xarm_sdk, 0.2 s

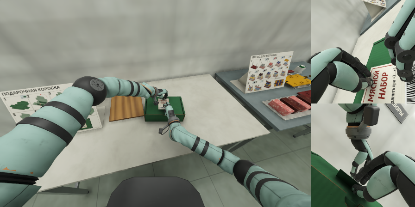R 544 -61 902, 78 20 -60, 60 4 80, 10, tips 13 26 103, 18 49 104, 4 48 104. L 630 -62 897, 18 -21 -96, -62 74 -28, 2, tips 13 -33 104, 18 -48 105, 4 -48 105. Base. Head 0 43. Camera 118 0 1410, 67 0 -74, 0 -100 0
right.set_servo_cartesian([543.7, -60.8, 901.9, 126.7, -5.1, 100.3])
right.set_gripper_position(104)
right.move_thumb(13.0, 26.1, 102.8)
right.move_index(18.2, 48.9, 104.5)
right.move_middle(3.9, 48.4, 104.5)
left.set_servo_cartesian([629.6, -61.7, 897.3, -163.9, -0.1, -140.0])
left.set_gripper_position(22)
left.move_thumb(12.9, -33.0, 104.2)
left.move_index(17.8, -47.6, 105.2)
left.move_middle(3.7, -47.8, 105.4)
base.move(0.0, 0.0, 0.0)
head.move(-0.1, 42.9)

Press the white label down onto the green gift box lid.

right.set_servo_cartesian([543.3, -61.2, 902.0, 126.7, -5.2, 100.3])
right.set_gripper_position(87)
right.move_thumb(13.8, 27.1, 102.8)
right.move_index(18.1, 48.1, 104.5)
right.move_middle(3.9, 47.6, 104.6)
left.set_servo_cartesian([629.6, -61.9, 891.5, -164.0, -0.1, -140.1])
left.set_gripper_position(124)
left.move_thumb(12.9, -23.8, 106.2)
left.move_index(17.7, -47.6, 105.2)
left.move_middle(3.7, -47.4, 105.0)
base.move(0.0, 0.1, 0.0)
